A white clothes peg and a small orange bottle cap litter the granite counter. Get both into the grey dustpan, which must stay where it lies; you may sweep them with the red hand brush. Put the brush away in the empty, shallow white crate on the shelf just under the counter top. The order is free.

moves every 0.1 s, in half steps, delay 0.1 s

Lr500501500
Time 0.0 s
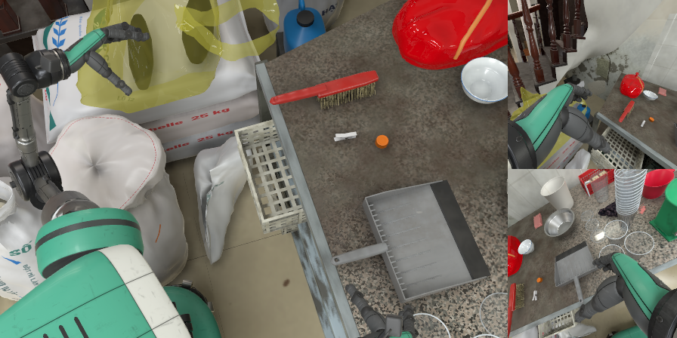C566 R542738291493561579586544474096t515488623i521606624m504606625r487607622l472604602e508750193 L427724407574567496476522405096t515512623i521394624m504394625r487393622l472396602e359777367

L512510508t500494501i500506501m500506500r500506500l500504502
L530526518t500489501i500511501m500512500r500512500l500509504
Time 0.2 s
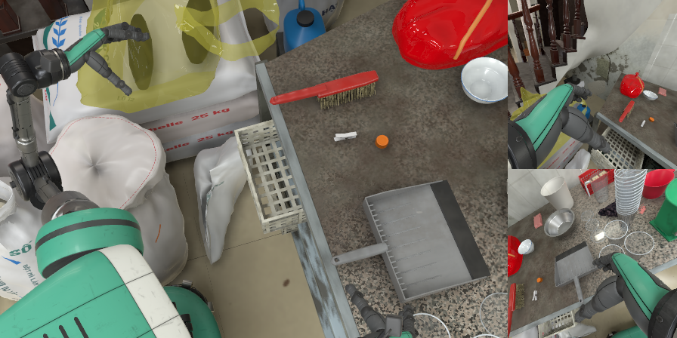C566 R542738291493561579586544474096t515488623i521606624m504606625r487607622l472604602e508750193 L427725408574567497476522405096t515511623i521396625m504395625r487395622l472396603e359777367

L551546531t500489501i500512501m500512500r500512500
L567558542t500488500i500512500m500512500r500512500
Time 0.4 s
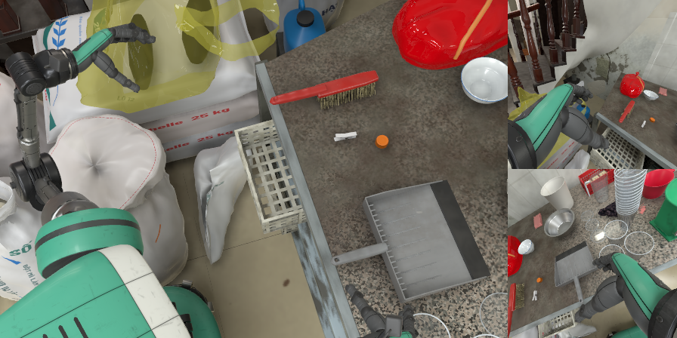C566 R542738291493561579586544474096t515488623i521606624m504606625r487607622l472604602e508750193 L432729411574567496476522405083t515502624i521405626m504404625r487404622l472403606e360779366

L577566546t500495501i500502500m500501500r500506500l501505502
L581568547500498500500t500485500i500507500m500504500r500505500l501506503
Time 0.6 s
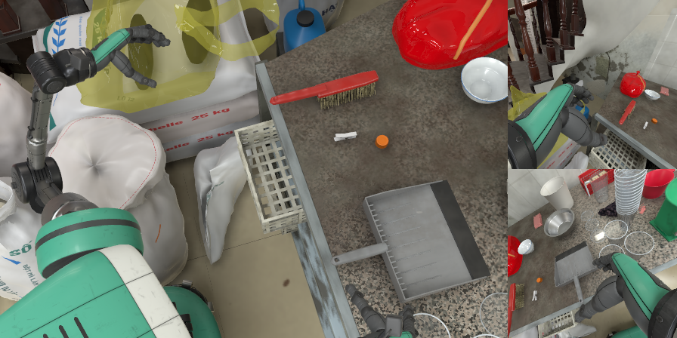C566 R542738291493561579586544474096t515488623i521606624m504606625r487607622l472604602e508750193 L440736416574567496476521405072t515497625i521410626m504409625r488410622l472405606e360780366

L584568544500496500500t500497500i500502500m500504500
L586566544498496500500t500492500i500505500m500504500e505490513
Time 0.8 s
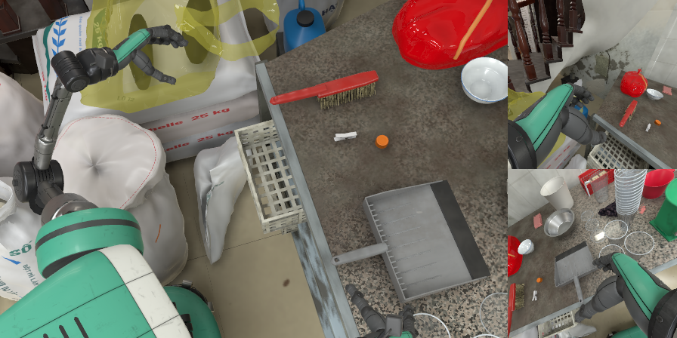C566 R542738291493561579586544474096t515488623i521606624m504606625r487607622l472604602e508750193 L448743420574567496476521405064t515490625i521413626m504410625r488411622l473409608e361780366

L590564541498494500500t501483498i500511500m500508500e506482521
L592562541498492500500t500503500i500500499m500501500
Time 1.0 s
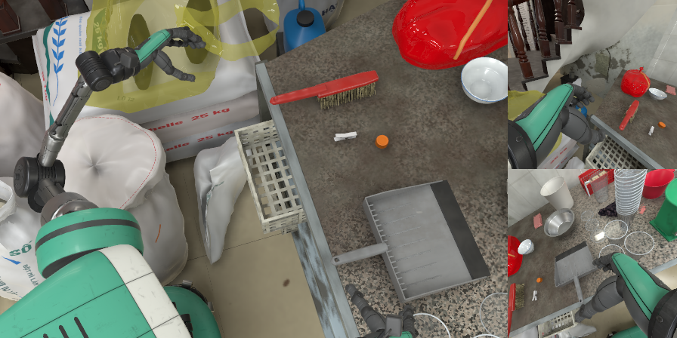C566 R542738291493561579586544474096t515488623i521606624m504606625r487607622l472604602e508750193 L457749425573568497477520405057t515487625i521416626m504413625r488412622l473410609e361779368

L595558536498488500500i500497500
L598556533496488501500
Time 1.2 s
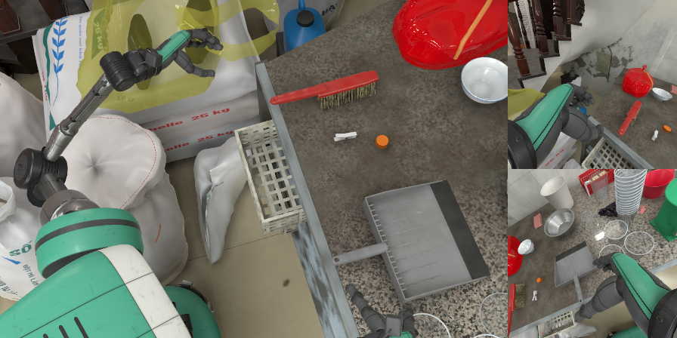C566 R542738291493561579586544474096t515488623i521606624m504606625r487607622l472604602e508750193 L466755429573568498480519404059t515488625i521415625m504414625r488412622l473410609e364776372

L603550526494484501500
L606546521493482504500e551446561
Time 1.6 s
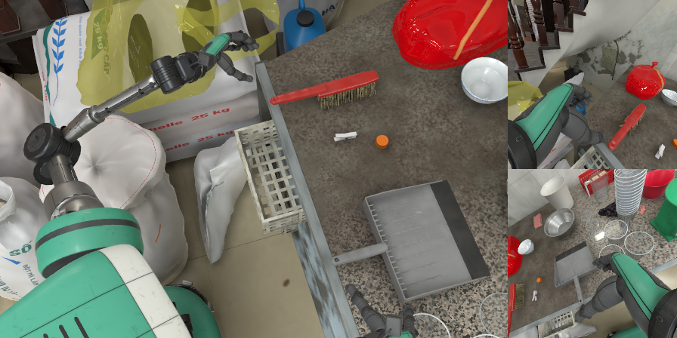C566 R542738291493561579586544474096t515488623i521606624m504606625r487607622l472604602e508750193 L488765434572570503491514401066t515493625i521413626m504413625r488412622l473410609e374766384

L616524499489470506500e601390565
L617514493487466507500e621366553
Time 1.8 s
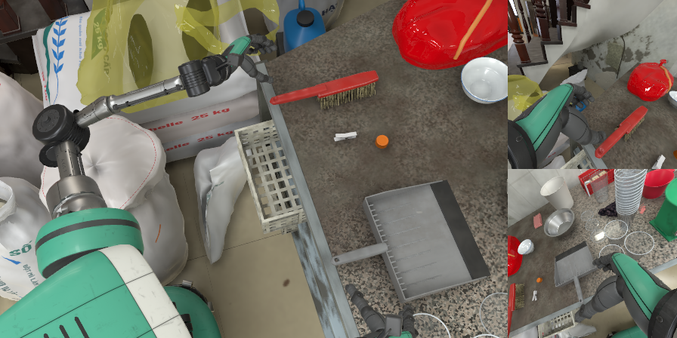C566 R542738291493561579586544474096t515488623i521606624m504606625r487607622l472604602e508750193 L499768434570571507500510401066t515494625i521413626m504413625r488412622l473410609e383756391

L616516489487466509500
L615514491487466509500
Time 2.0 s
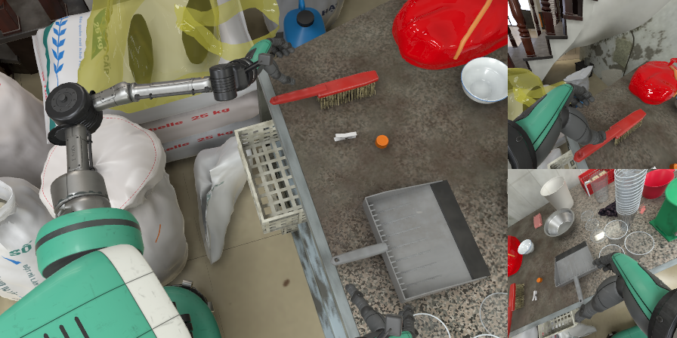C566 R542738291493561579586544474096t515488623i521606624m504606625r487607622l472604602e508750193 L514770433566574513514505401066t515494625i521413626m504413625r488412622l473410609e396742395

L603524494489470508500
L589532494493476505500
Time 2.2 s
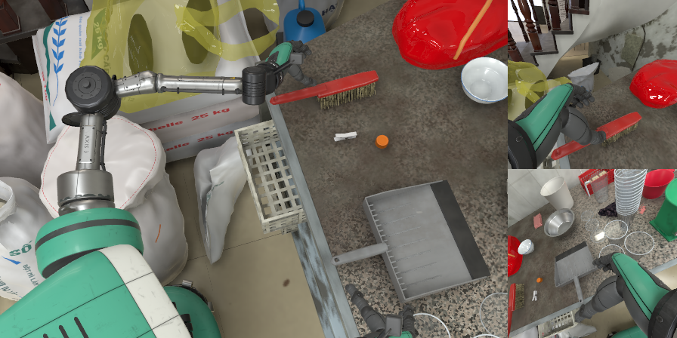C566 R542738291493561579586544474096t515488623i521606624m504606625r487607622l472604602e508750193 L522772433564576516521502402066t515494625i521413626m504413625r488412622l473410609e412731394

L565538497495486503500
L541538500
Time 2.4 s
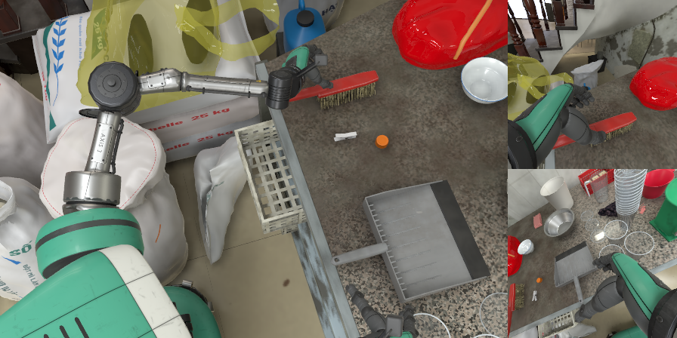C566 R542738291493561579586544474096t515488623i521606624m504606625r487607622l472604602e508750193 L529776433562577518527501404066t515494625i521413626m504413625r488412622l473410609e422727392

L519526502
L506512501500498500500
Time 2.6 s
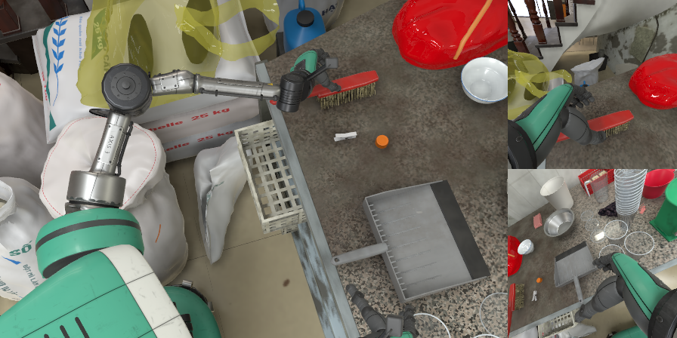C566 R542738291493561579586544474096t515488623i521606624m504606625r487607622l472604602e508750193 L532779433562577517527500404066t515494625i521413626m504413625r488412622l473410609e425727391

hold
hold
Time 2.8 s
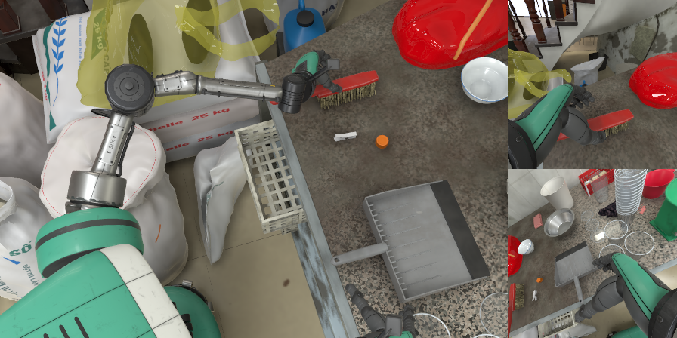C566 R542738291493561579586544474096t515488623i521606624m504606625r487607622l472604602e508750193 L532779433561577518528500404066t515494625i521413626m504413625r488412622l473410609e426727391

L500498498
hold
hold
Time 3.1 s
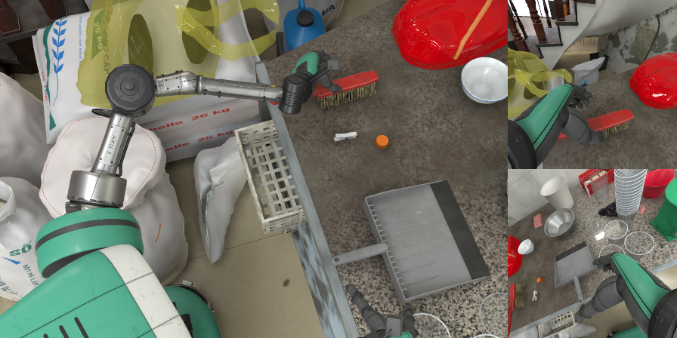C566 R542738291493561579586544474096t515488623i521606624m504606625r487607622l472604602e508750193 L532779433561577518528500404066t515494625i521413626m504413625r488412622l473410609e426727391

hold
L500496498
hold
L500498500
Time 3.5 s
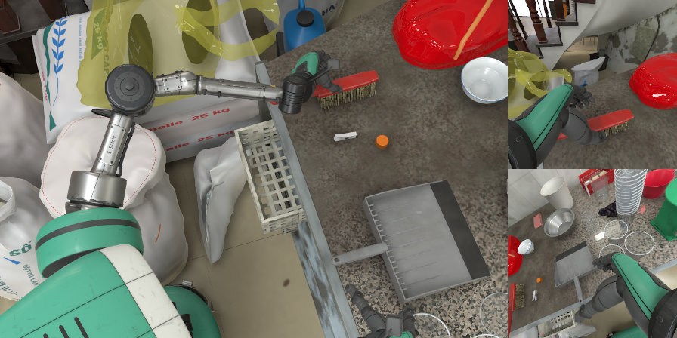C566 R542738291493561579586544474096t515488623i521606624m504606625r487607622l472604602e508750193 L532779433561577518528500404066t515494625i521413626m504413625r488412622l473410609e426727391

hold
Lt500501500i500499500m500501500
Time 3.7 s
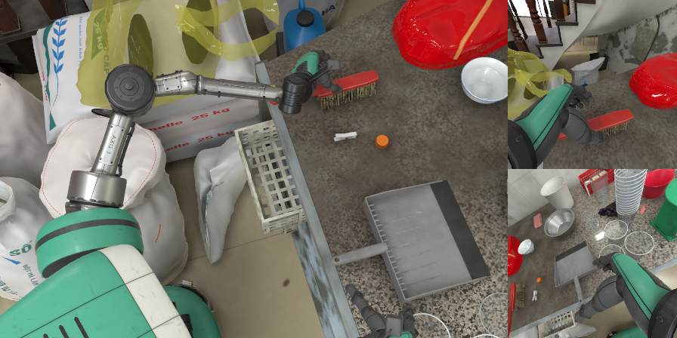C566 R542738291493561579586544474096t515488623i521606624m504606625r487607622l472604602e508750193 L532779433561577518528500404066t515494625i521413626m504413625r488412622l473410609e426727391

L504510501t500497500i500504500m500505500r500505500l500504500
L511528506
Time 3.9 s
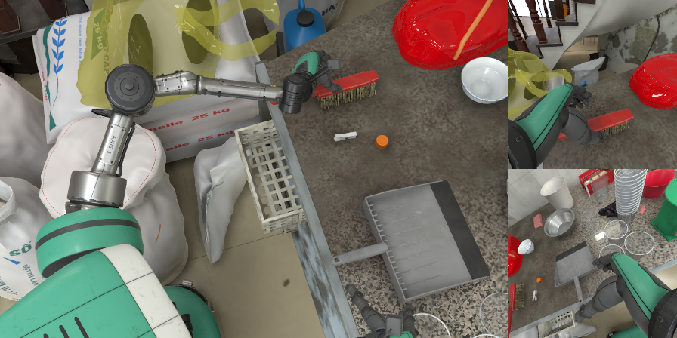C566 R542738291493561579586544474096t515488623i521606624m504606625r487607622l472604602e508750193 L532780433561577518528500404065t515494625i521413626m504414625r488413622l473411609e426727391

L518544509m500505500r500505500l500504500
L520550508t500497500i500504500m500505500r500505500l499504500
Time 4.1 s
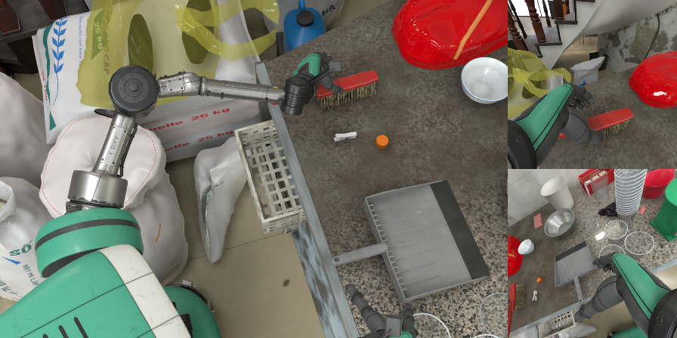C566 R542738291493561579586544474096t515488623i521606624m504606625r487607622l472604602e508750193 L534784434561577518528500404059t515491625i521416626m504418625r488416622l473415609e429728391

L520544506t500497500i500504500m500505500r500505500l500505500
L515536505t500497500i500505500m500505500r500505500
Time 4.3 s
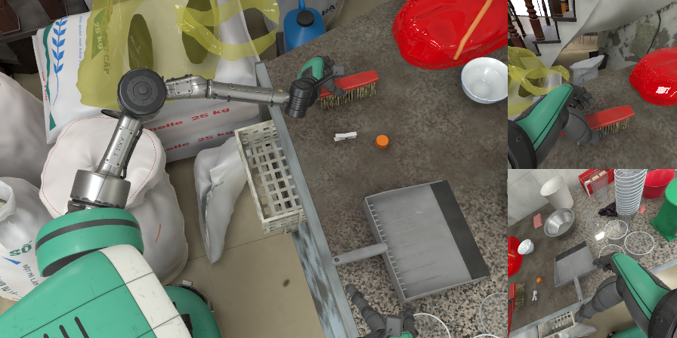C566 R542738291493561579586544474096t515488623i521606624m504606625r487607622l472604602e508750193 L536789434561577518528500404055t515490625i521418626m504421625r488420622l472418609e432730390

L509522502t500497500i500505500m500505500r500505500l500504500
Lt500496500i500505500m500505500r500505500l500504500
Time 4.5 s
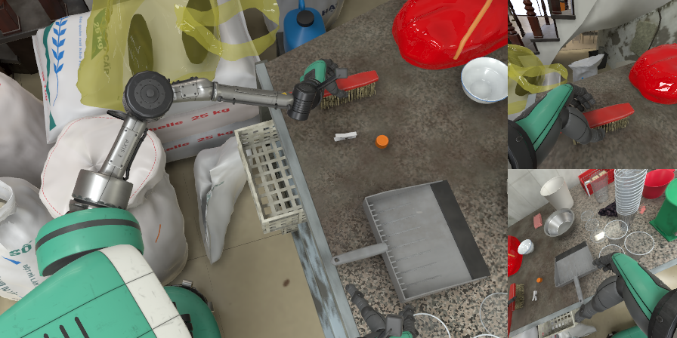C566 R542738291493561579586544474096t515488623i521606624m504606625r487607622l472604602e508750193 L537792435561577518528500404051t515488625i521421626m504424625r488422622l473420609e434730389

Lt500496500i500506500m500505500r500505500l500505500
Lt500496500i500506500m500505500r500505500l500504500
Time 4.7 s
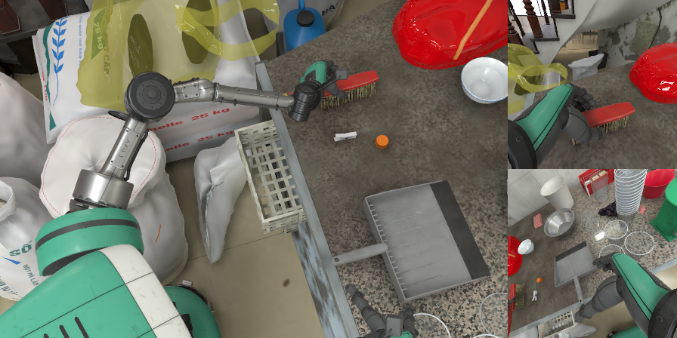C566 R542738291493561579586544474096t515488623i521606624m504606625r487607622l472604602e508750193 L537792435561577518528500404045t515486625i521425626m504427625r488426622l473423609e434731389

Lt500495500i500506500m500505500r500505500l500504500
Lt500495500i500506500m500505500r500505500l500505500
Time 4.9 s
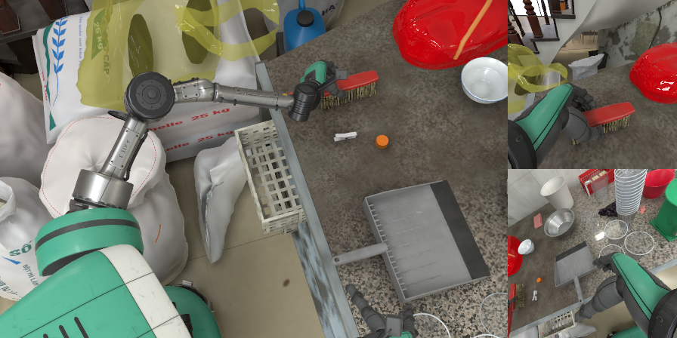C566 R542738291493561579586544474096t515488623i521606624m504606625r487607622l472604602e508750193 L537792435561577518528500404039t515483625i521428626m504430625r488429622l473425609e434730389

Lt500495500i500506500m500505500r500505500
Lt500494500i500506500m500502500r500505500l500505500
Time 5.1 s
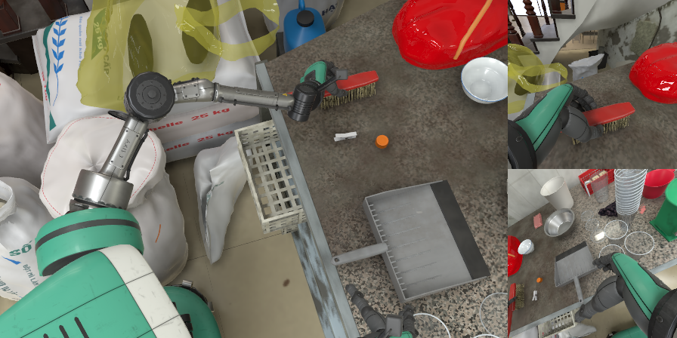C566 R542738291493561579586544474096t515488623i521606624m504606625r487607622l472604602e508750193 L537792435561577518528500404034t515481625i521432626m504432626r488432622l473429609e434730389

Lt500498500i500502500r500506500l500505500
Lt500490498i500505499m500503499r500505500l500507500
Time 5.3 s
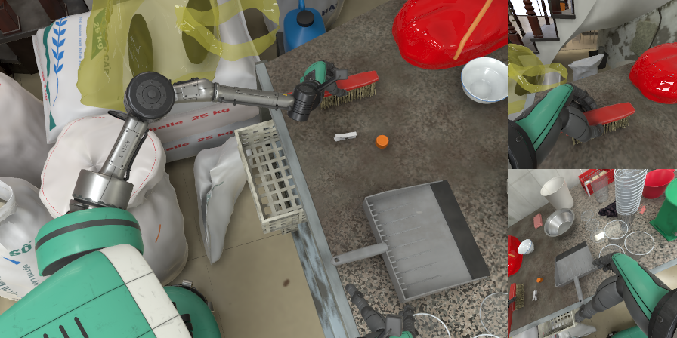C566 R542738291493561579586544474096t515488623i521606624m504606625r487607622l472604602e508750193 L537792435561577518528500404033t515481625i521433626m504432626r488434622l473431609e434730389

Lt501482496i500508497m500505498r500502499
Lt501477494i500511497m500506498r500503499
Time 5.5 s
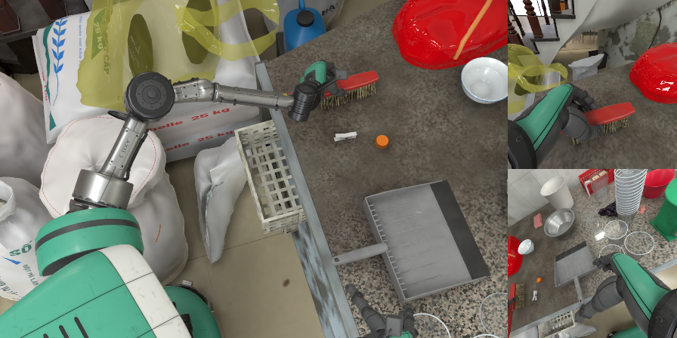C566 R542738291493561579586544474096t515488623i521606624m504606625r487607622l472604602e508750193 L537792435561577518528500404032t515480625i521433626m504433626r487436622l472435609e434731389

hold
L498494498t501478495i499513497m500507498
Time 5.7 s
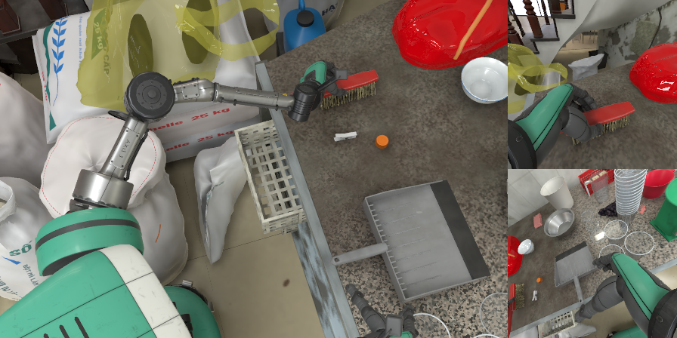C566 R542738291493561579586544474096t515488623i521606624m504606625r487607622l472604602e508750193 L537792435561577518528500404031t516479624i521433626m504433625r487436622l472436609e434731389

L487474495m500508498l500502500
L469452490500502500500i499513496
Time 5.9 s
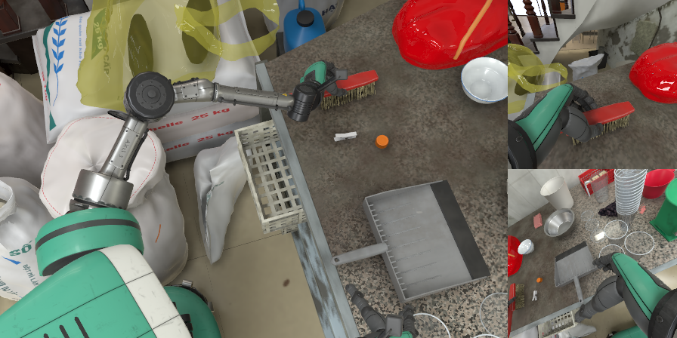C566 R542738291493561579586544474096t515488623i521606624m504606625r487607622l472604602e508750193 L536791434561577518528500404031t516479625i521433626m504433626r487436622l472436609e433730390

L444444477500510498500
L423454460500520500500
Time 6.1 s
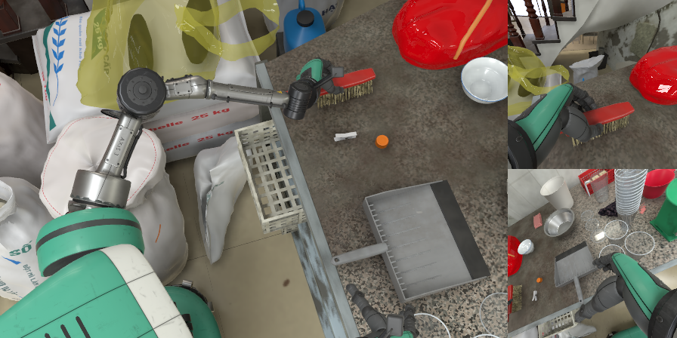C566 R542738291492561579586544474096t515488623i521606624m504606625r487607622l472604602e508750193 L532785433562577516526500403031t516479625i521434626m504434626r487436622l472437609e426729392

L408474449500530500500
L405490444500534500500
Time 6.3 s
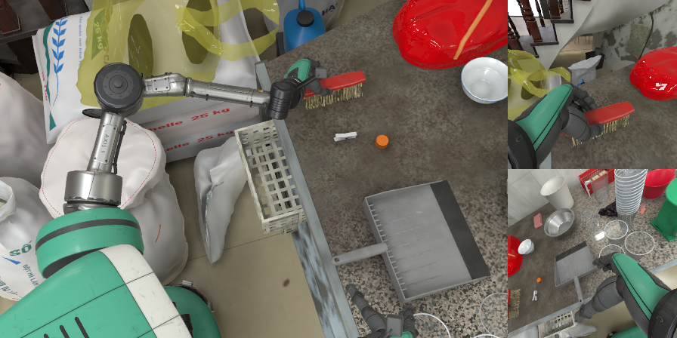C566 R542738291492561579586544474096t515488623i521606624m504606625r487607622l472604602e508750193 L522782427563577511517500401031t516479625i521434626m504434626r487436622l472437609e412732394

L405500442500536498500
L406500439500538498500
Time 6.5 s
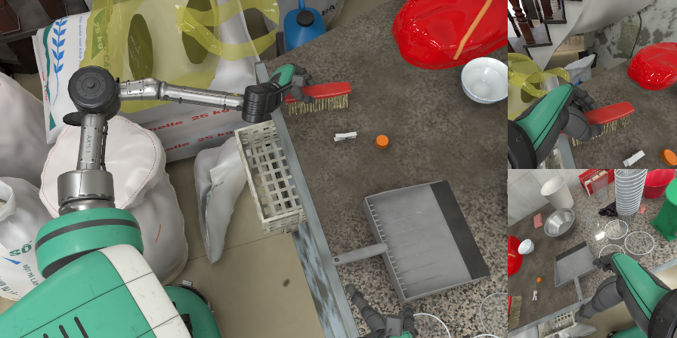C566 R542738291492561579586544474096t515488623i521606624m504606625r487607622l472604602e508750193 L513782422564577503505500400031t516479625i521434626m504434626r487436622l472437609e398741395

L404498440500538498500e376624462
L404496440500538498500e387614443
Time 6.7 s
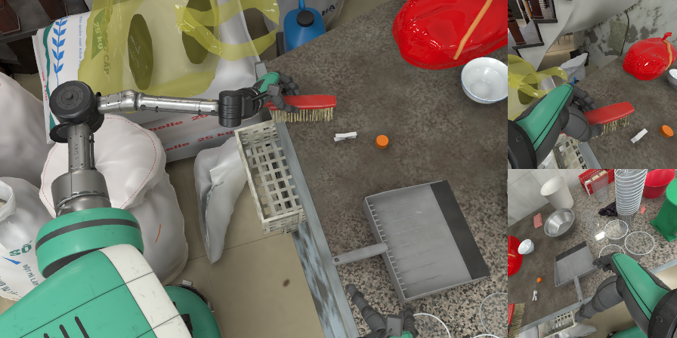C566 R542738291492561579586544474096t515488623i521606624m504606625r487607622l472604602e508750193 L504783415564577495492500400031t516479625i521434626m504434626r487436622l472437609e385754392

L403498442500538500500t500477494m501506498l501501500e394598429
L405498444500538500500e405584421
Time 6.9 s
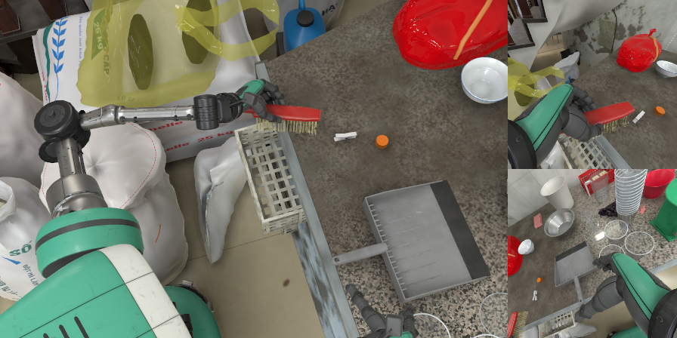C566 R542738291492561579586544474096t515488623i521606624m504606625r487607622l472604602e508750193 L494783409563577487479500402031t516479625i521434626m504434626r487436622l472437609e374765385

L410498447500536500500e414562419
L414500450500532500500e425544419
